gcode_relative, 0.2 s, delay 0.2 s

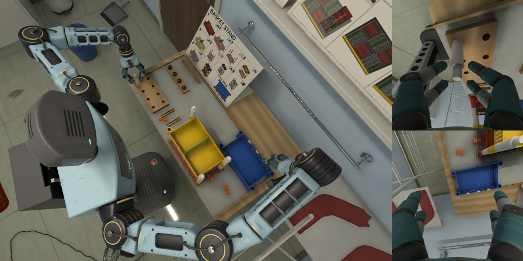R 574 -286 369, 0 0 -100, 0 100 0, 112, tips 19 -66 131, 19 66 131, -19 66 131, -19 -66 131. L 253 411 107, -4 -38 -92, 100 -10 -1, 32, tips 18 24 131, 19 -24 131, -19 -24 131, -19 24 131. Base. Camera 271 -231 1066, 16 27 -95, 92 -39 4

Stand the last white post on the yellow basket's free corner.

T1 G91 G1 X-0.3 Y-0.1 Z0.2
T2 G91 G1 X0.0 Y0.0 Z0.0 A0.0 B0.0 C0.0 S31.9
